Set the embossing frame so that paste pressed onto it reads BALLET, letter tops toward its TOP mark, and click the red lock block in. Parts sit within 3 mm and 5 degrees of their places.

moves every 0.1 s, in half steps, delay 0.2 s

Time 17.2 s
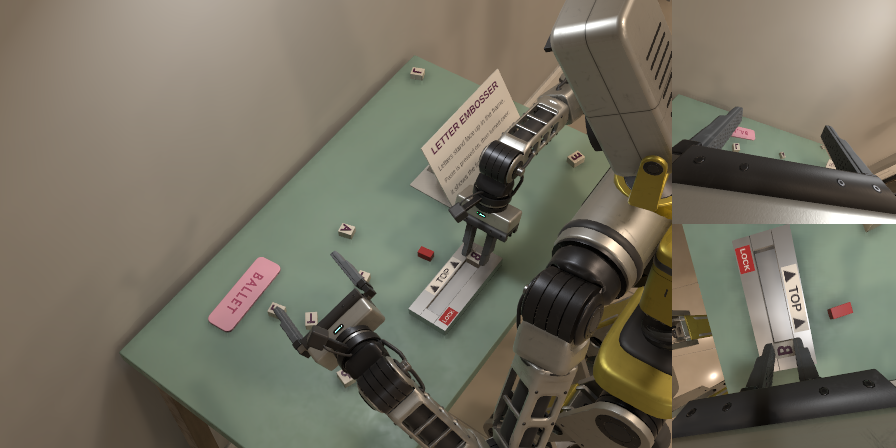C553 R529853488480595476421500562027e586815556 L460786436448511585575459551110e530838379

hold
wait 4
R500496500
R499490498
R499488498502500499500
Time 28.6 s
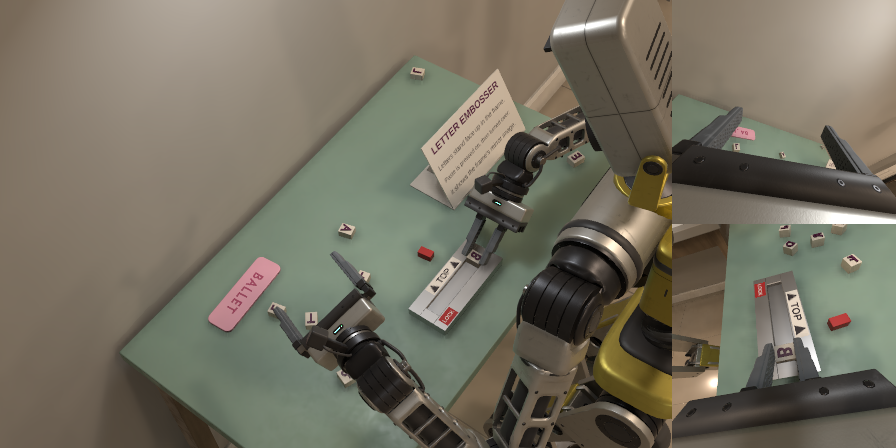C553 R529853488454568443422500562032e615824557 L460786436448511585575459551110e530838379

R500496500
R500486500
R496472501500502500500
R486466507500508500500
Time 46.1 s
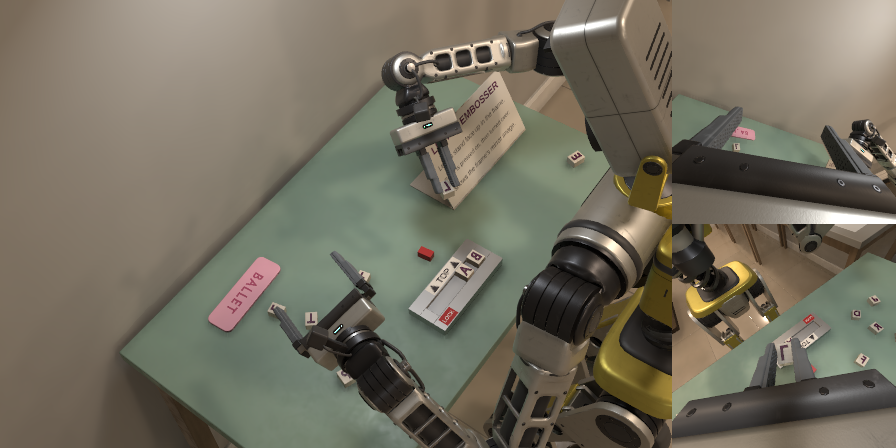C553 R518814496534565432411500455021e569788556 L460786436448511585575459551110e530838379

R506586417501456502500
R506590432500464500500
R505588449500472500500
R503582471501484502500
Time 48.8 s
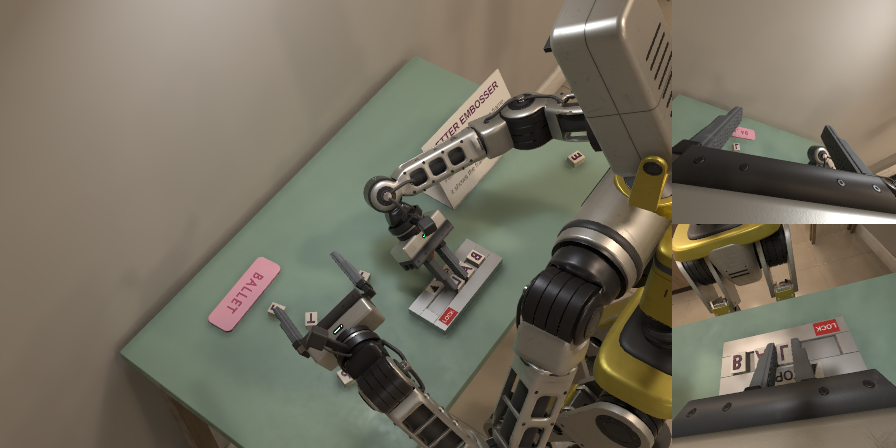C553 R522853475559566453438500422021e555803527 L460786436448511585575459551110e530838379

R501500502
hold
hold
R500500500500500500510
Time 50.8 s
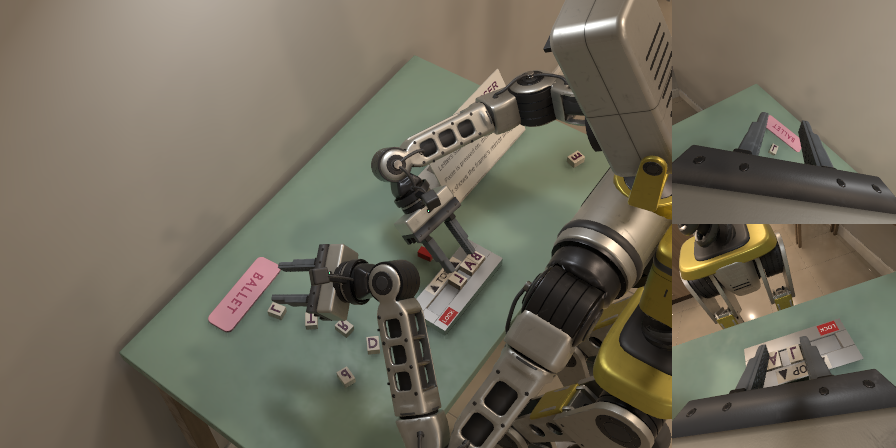C553 R523842480553566446429500430044e559801538 L446805449414543529519473595044e507818371

R500490511500510500500 L495516504497486492500e467464514
R500490511500510500500 L496514506497488492500e471478521
R501488515500514500500 L496516508495486493500e470484528
R501482527500526500500 L494528513493476487500e460496555
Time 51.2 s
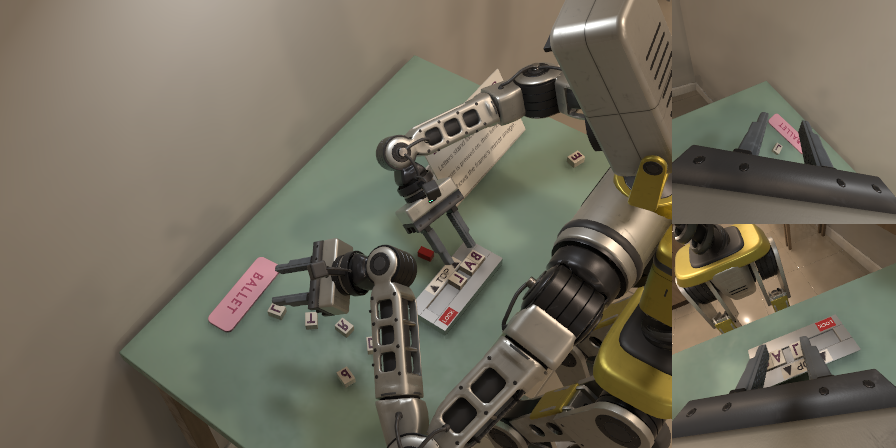C553 R523840482548566442423500436044e562800542 L444809450414547519508475597044e498804370

R502478542500540500500 L492540518491464482500e454510584
R502478552500550500500 L492548524492458477500e457518600
R501472561503560501500 L489556529494452470500e462514613
R500466572503570501500 L489568534496444465500e463494615
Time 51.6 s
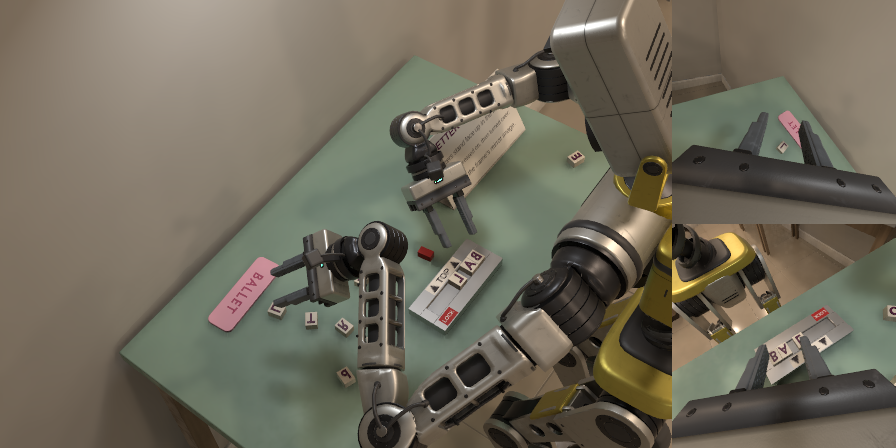C553 R523836489534566433411500455044e569800551 L443815453418557499485480597044e490803381

R502462578502576499500 L489572536500440464500e464466606
R503464580500578500500 L487570534504438464500e472462595
R502464578500576500500e612468545 L484568531511438466500e485474588
R502464578502576499500 L484572533516440469500e494482579
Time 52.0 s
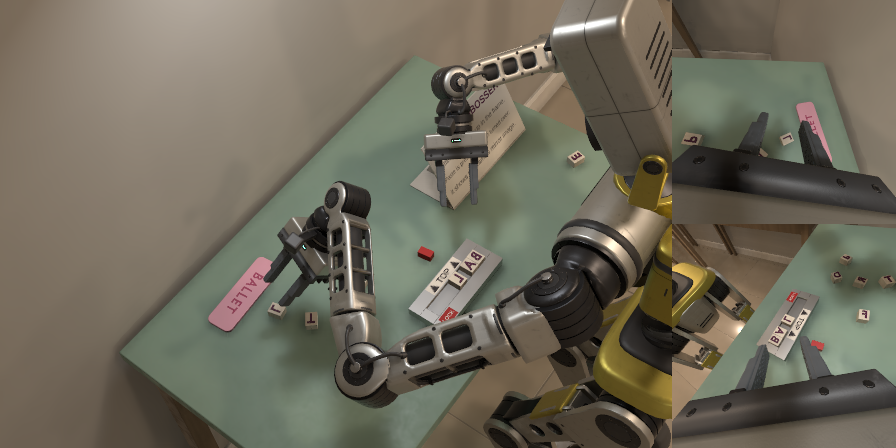C553 R523829504496568427400500506044e590797567 L440830460441574468444491582044e482802404

R500462578501576497500 L485568529518450474500e499484562
R502462578501576497500 L489560523517460481500e502492548
R502462578502578499500 L493544515511474490500
R502464576502578499500 L496530508507488495500
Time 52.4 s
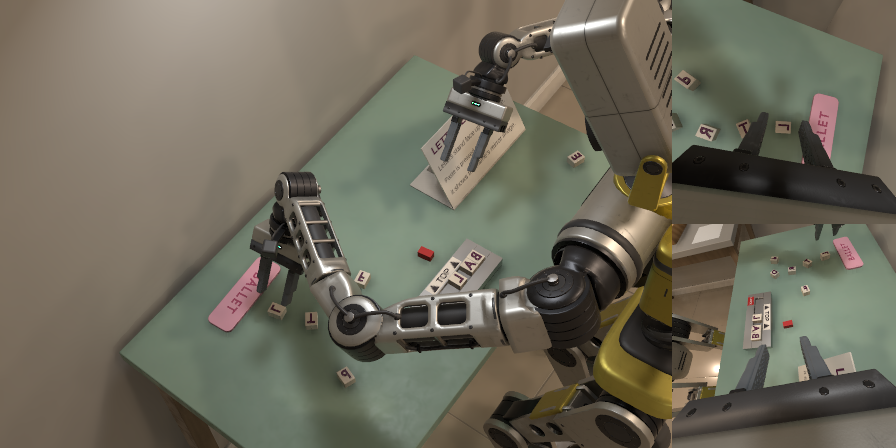C553 R523821521458569441419500558044e613790574 L437844466474587459415499552044e480797421

R502462576499576498500
R500462578499576498500
R502466576499574498500
R501468568499568498500 L500502500
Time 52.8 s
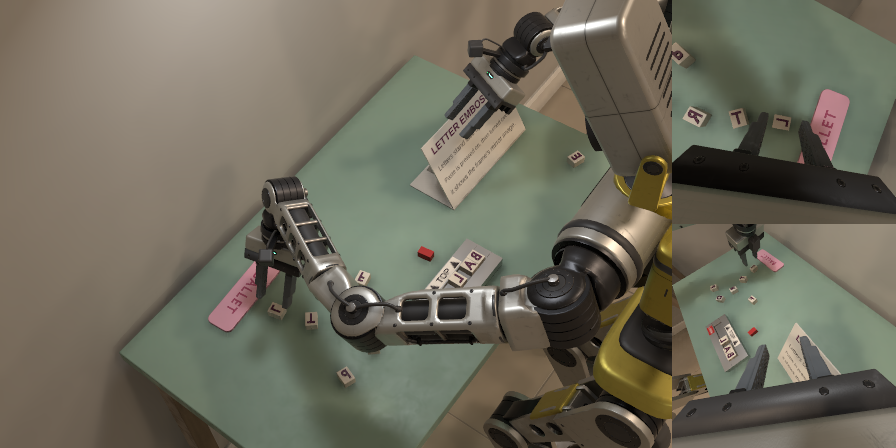C553 R524813537433570474463500593044e627783575 L436849468481590460410500544044e481797426

R501476551499552498500
R499484532499534498500
R500494517500516500500
R500498506500506500500
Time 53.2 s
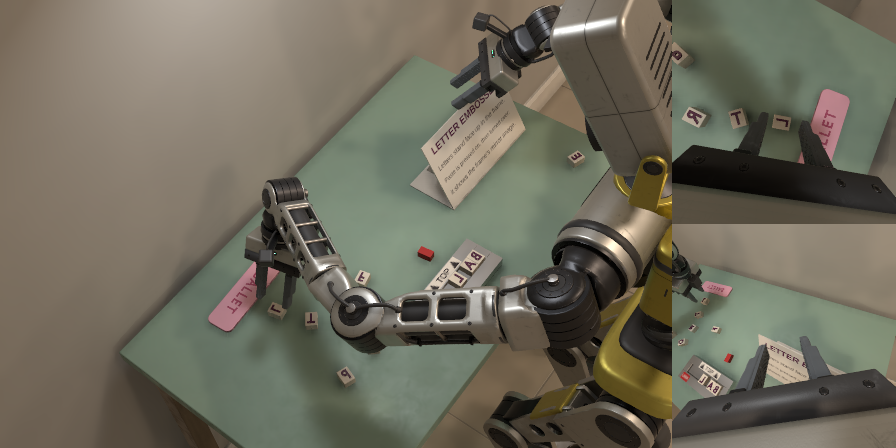C553 R524807550429570504506500600044e629779575 L436849468481590461410500544044e481798425

hold
hold
hold
hold
L499512498500498500500
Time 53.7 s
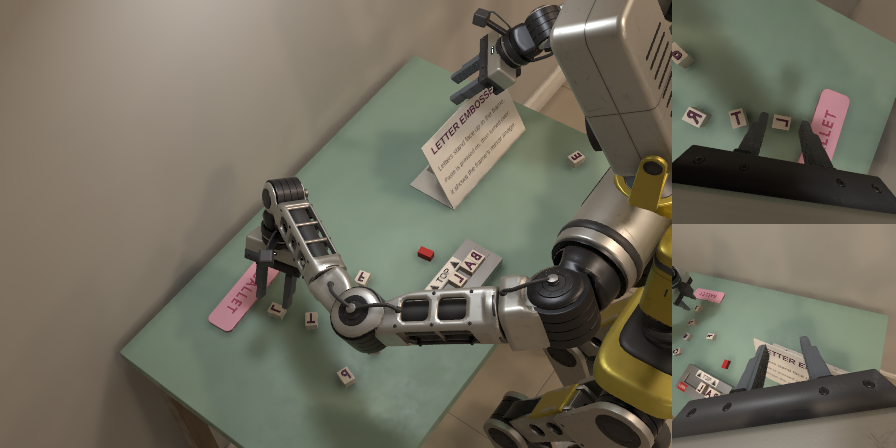C553 R524806552430571507511500599044e628779575 L436849468481590461410500544044e481798425

L499526498
L500532500500498500500
L500530500
L500522500
L500514500
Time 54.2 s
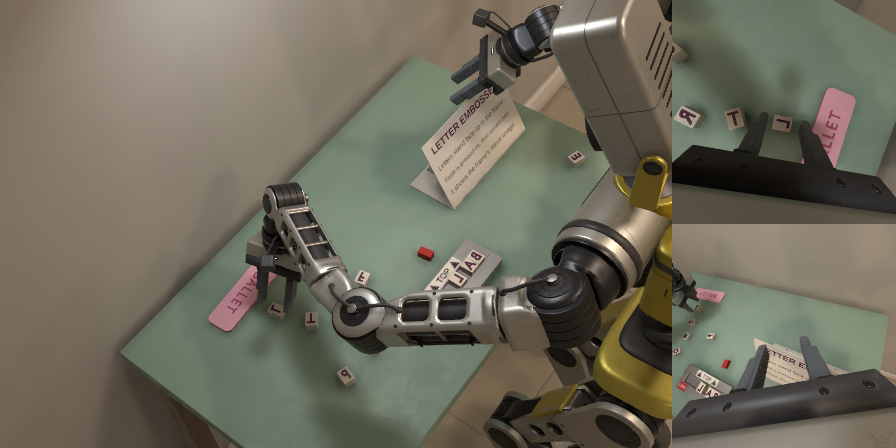C553 R524806552430571507510500599044e628779575 L436854467481590460410500543044e481799426

L500506500
hold
hold
L500500500500500500478
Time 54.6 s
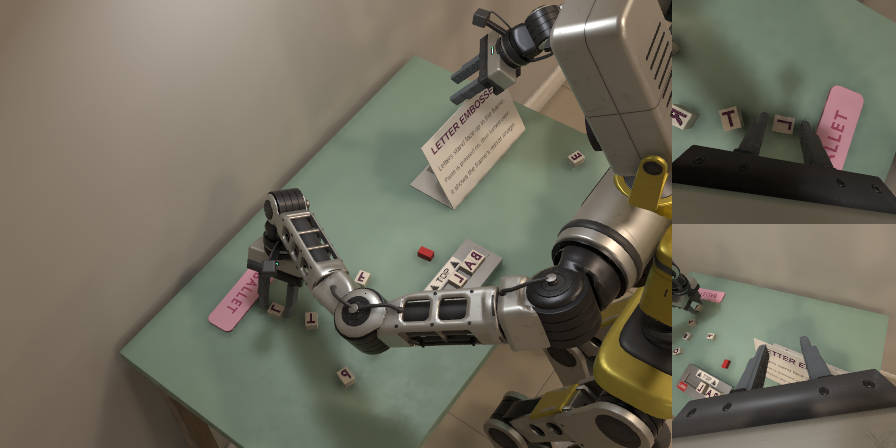C553 R524806552430571507510500599044e628779575 L436857467481590460410500543044e482801426

hold
hold
hold
hold
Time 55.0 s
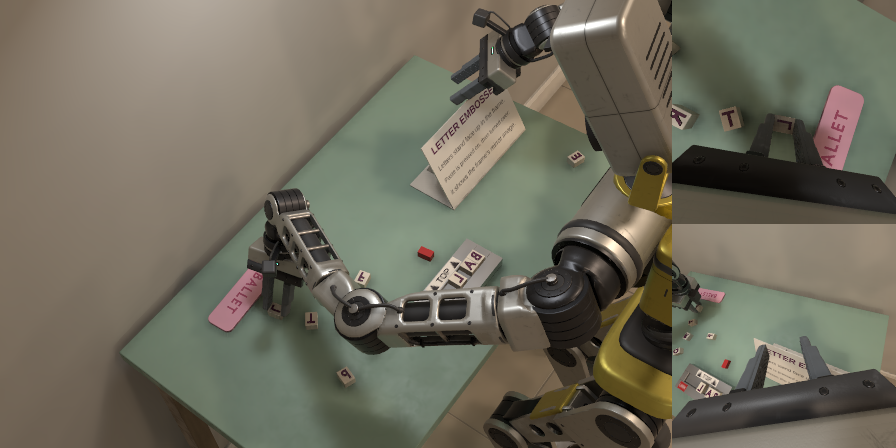C553 R524806552430571507510500599044e628779575 L436857467481590460410500543027e482801426

hold
L500484500
L502466499500502500500
L509450501500510500500
L517448500500522500500e487474469
L533464503500540500500e488476453
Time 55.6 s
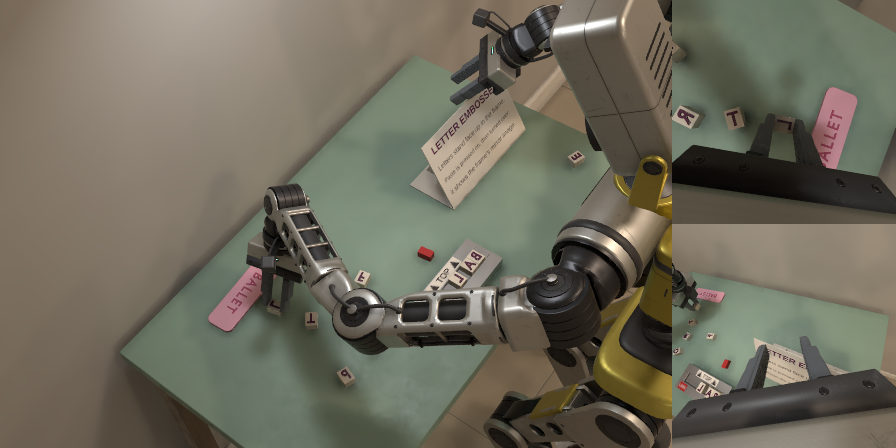C553 R524806552430571507510500599044e628779575 L437852467480590461410500545027e481799426

L549486501500558500500
L560500502499572498500
L565502502499578498500
L567502504499580498500
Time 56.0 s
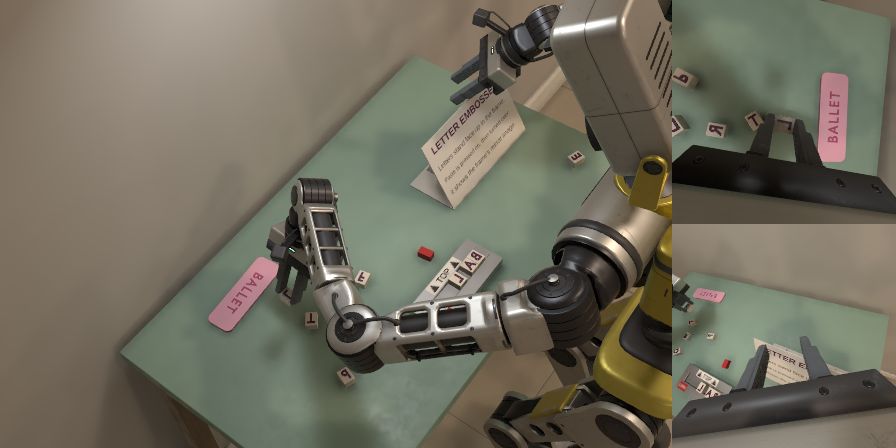C553 R524806552430571507510500599044e628779575 L445846468468590470431499572027e479795416

L567500504500580500500
L565500504500580500500
L565502504499580498500
L567502504499580498500
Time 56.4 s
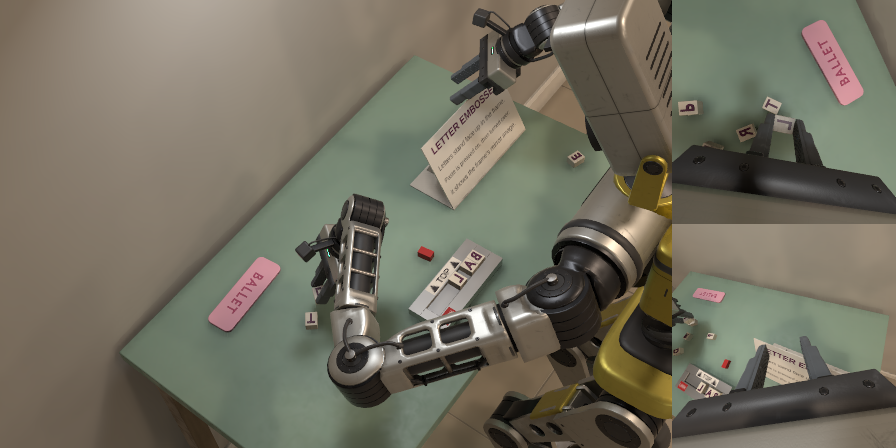C553 R524806552430571507510500599044e628779575 L459846469456590493483500598027e480795402

L567500504500580500500
L567500504500580500500
L565500504499580498500
L565500504499580498500
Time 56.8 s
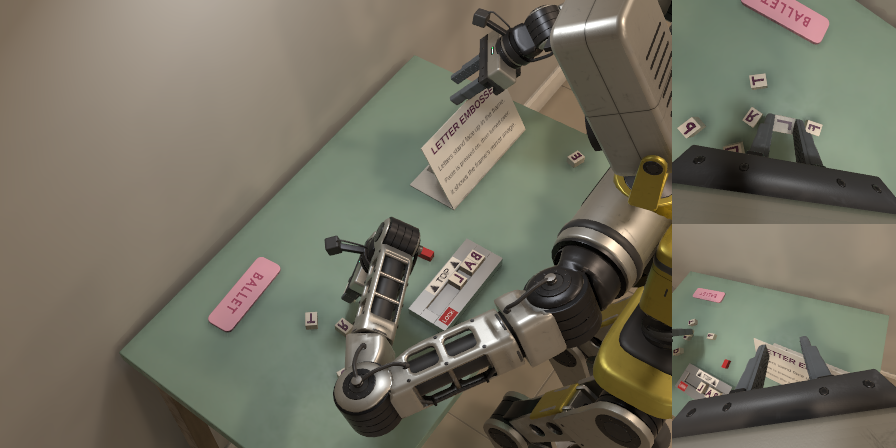C553 R524806552430571507510500599044e628779575 L473846469459590518541500591027e482793390

L565502504500580500500
L565502504500580500500
L567500504499580498500
L565498504499582498500
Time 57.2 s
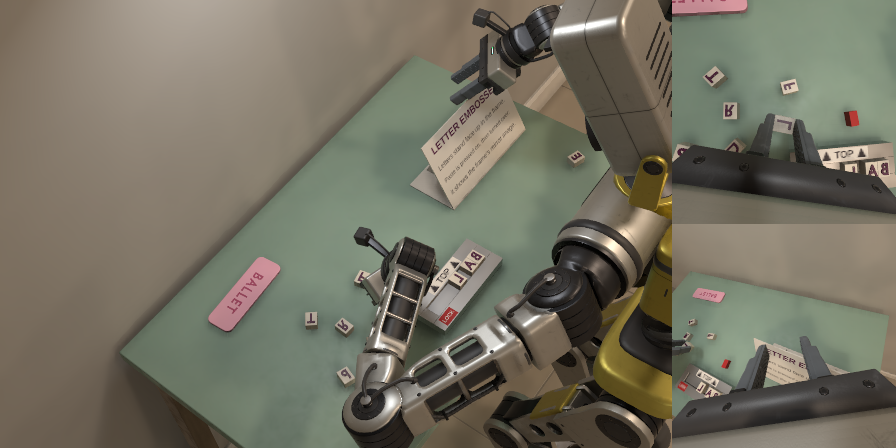C553 R524806552430571507510500599044e628779575 L487846470476590537585501553027e486790381

L565500504502582499500
L565500504502580499500
L565500504500580500500e489492517
L563500505500576500500e485496529
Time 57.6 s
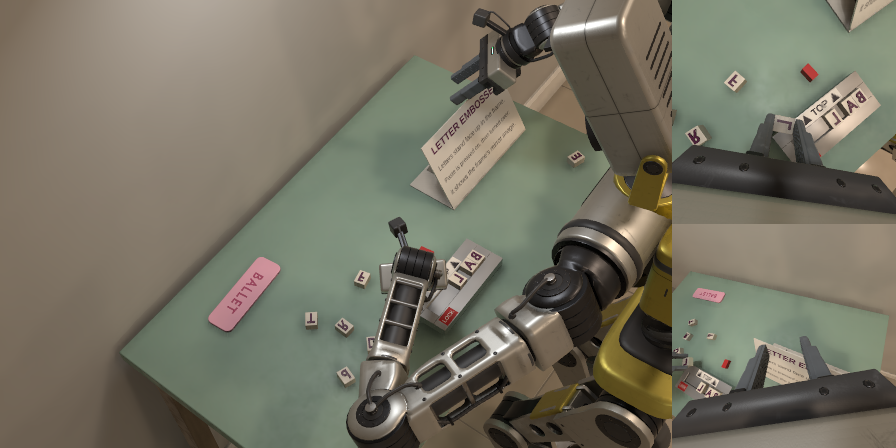C553 R524806552430571507510500599044e628779575 L502846471502590544600500496027e487788377

L556502503500568500500
L540508500500552500500
L524514502500534500500
L513518500
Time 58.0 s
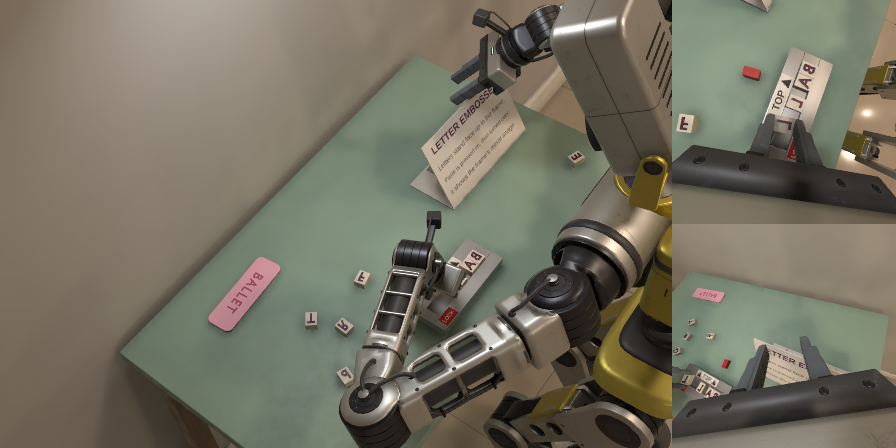C553 R524806552430571507510500599044e628779575 L514846472524590537584500446027e485788381

L504518499500504500500
L500512500
hold
hold
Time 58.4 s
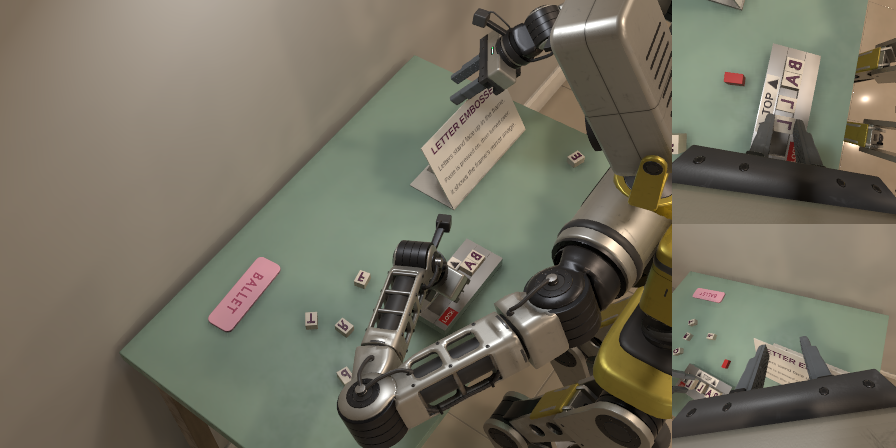C553 R524806552430571507510500599044e628779575 L516850472527590534578500438027e484789384

hold
L501500502
L504504505
L506506506
L504508505
L501508502
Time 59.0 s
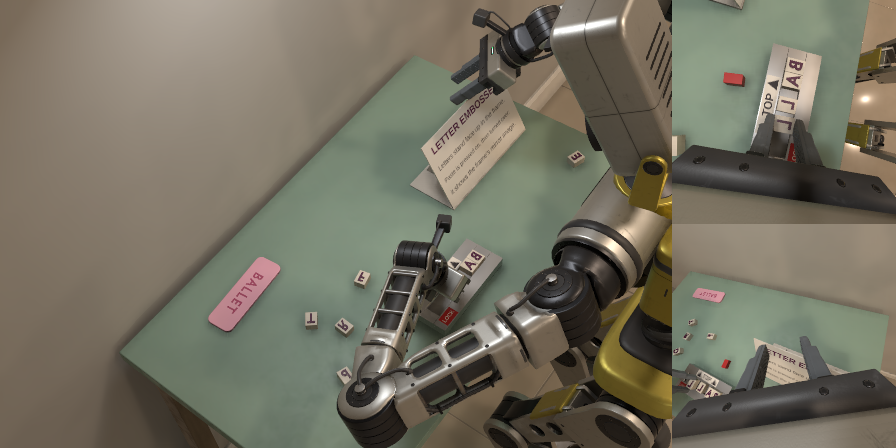C553 R524806552430571507510500599044e628779575 L517851473527590535578500438027e484790385

L500508500
L500508500
L500508500
L503506503
